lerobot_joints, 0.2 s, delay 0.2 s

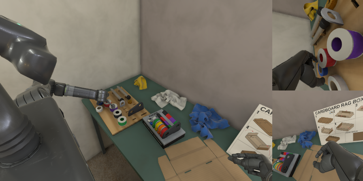R joints 30 45 -16 96 74 -68 49, 519 -236 210, -5 78 -62, 95 -14 -26, 3, tips 15 33 124, 16 60 125, 6 44 74, -10 40 66, -21 39 60. L joints 12 72 -42 101 11 -78 57, 342 587 45, -31 57 -76, -88 -47 0, 38, tips 15 -10 124, 15 -83 125, 6 -43 74, -10 -40 66, -21 -39 60. Torso joints 380. Base. Camera 71 -235 741, 48 64 -60, 79 -61 -3
{"right_j1.pos": 30.4, "right_j2.pos": 44.6, "right_j3.pos": -16.2, "right_j4.pos": 95.5, "right_j5.pos": 74.3, "right_j6.pos": -68.1, "right_j7.pos": 48.7, "right_grip.pos": 4, "right_thumb_x.pos": 14.9, "right_thumb_y.pos": 33.3, "right_thumb_z.pos": 124.1, "right_index_x.pos": 15.9, "right_index_y.pos": 59.7, "right_index_z.pos": 125.0, "right_middle_x.pos": 6.2, "right_middle_y.pos": 43.8, "right_middle_z.pos": 74.4, "right_ring_x.pos": -9.7, "right_ring_y.pos": 40.3, "right_ring_z.pos": 66.4, "right_little_x.pos": -21.1, "right_little_y.pos": 39.2, "right_little_z.pos": 59.8, "left_j1.pos": 11.7, "left_j2.pos": 72.4, "left_j3.pos": -41.7, "left_j4.pos": 100.7, "left_j5.pos": 11.4, "left_j6.pos": -78.0, "left_j7.pos": 56.7, "left_grip.pos": 40, "left_thumb_x.pos": 14.8, "left_thumb_y.pos": -10.2, "left_thumb_z.pos": 124.5, "left_index_x.pos": 14.7, "left_index_y.pos": -83.1, "left_index_z.pos": 125.4, "left_middle_x.pos": 6.4, "left_middle_y.pos": -43.4, "left_middle_z.pos": 74.0, "left_ring_x.pos": -10.0, "left_ring_y.pos": -40.0, "left_ring_z.pos": 65.9, "left_little_x.pos": -21.3, "left_little_y.pos": -38.9, "left_little_z.pos": 59.6, "t1.pos": 379.9, "forward.pos": 0.0, "left.pos": 0.0, "turn_left.pos": 0.0}

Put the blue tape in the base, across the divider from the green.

{"right_j1.pos": 30.6, "right_j2.pos": 44.7, "right_j3.pos": -16.2, "right_j4.pos": 95.6, "right_j5.pos": 74.4, "right_j6.pos": -68.2, "right_j7.pos": 48.8, "right_grip.pos": 4, "right_thumb_x.pos": 15.1, "right_thumb_y.pos": 32.6, "right_thumb_z.pos": 123.9, "right_index_x.pos": 15.9, "right_index_y.pos": 59.6, "right_index_z.pos": 124.8, "right_middle_x.pos": 6.2, "right_middle_y.pos": 44.1, "right_middle_z.pos": 74.3, "right_ring_x.pos": -9.7, "right_ring_y.pos": 40.3, "right_ring_z.pos": 66.4, "right_little_x.pos": -20.6, "right_little_y.pos": 39.3, "right_little_z.pos": 59.2, "left_j1.pos": 13.3, "left_j2.pos": 72.2, "left_j3.pos": -44.4, "left_j4.pos": 99.8, "left_j5.pos": 11.0, "left_j6.pos": -77.3, "left_j7.pos": 57.8, "left_grip.pos": 39, "left_thumb_x.pos": 14.8, "left_thumb_y.pos": -11.3, "left_thumb_z.pos": 124.5, "left_index_x.pos": 14.7, "left_index_y.pos": -81.7, "left_index_z.pos": 125.4, "left_middle_x.pos": 6.5, "left_middle_y.pos": -43.4, "left_middle_z.pos": 73.8, "left_ring_x.pos": -10.1, "left_ring_y.pos": -40.2, "left_ring_z.pos": 65.6, "left_little_x.pos": -21.0, "left_little_y.pos": -38.8, "left_little_z.pos": 59.5, "t1.pos": 378.4, "forward.pos": 0.1, "left.pos": -0.1, "turn_left.pos": 0.0}
